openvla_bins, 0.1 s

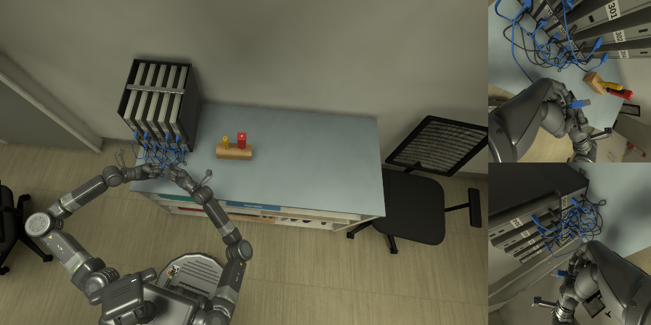R -360 20 1216, -83 -47 -31, -22 -23 95, 13, tips 17 28 107, 17 67 108, 6 44 80, -10 41 65, -22 39 59. L -365 32 1215, 99 7 9, 7 23 -97, 0, tips 18 -39 105, 22 -54 107, 6 -45 63, -10 -43 56, -22 -42 51. Base. Camera 1354, 1 -36 -93

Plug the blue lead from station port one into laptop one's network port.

133 127 109 129 133 124 33 128 128 128 128 128 128 128 127 126 128 128 128 128 128 128 123 120 126 128 108 125 2 128 130 130 128 126 130 128 128 128 128 128 128 128 128 128 128 128 128
